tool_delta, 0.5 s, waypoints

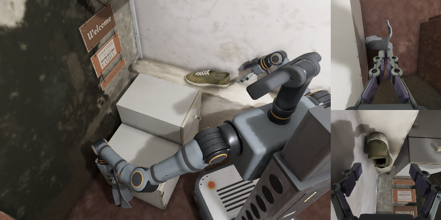R 373 961 1011, -62 73 28, -40 1 -92, 96. L -330 1183 501, 12 94 -31, -44 -23 -87, 2. Camera 1552, -4 78 63, 100 5 0

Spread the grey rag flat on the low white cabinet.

R500500500500500500500 L500500500500500500498
